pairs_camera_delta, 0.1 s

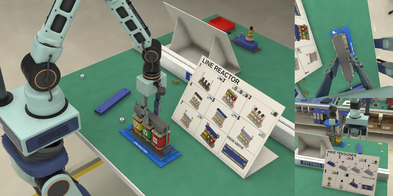R 15 65 1604, 0 80 60, -77 38 -51, 44. Base. Camera 1165, 0 -80 -61

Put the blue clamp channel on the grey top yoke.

position x=+0 y=-12 z=-9 grip=+16
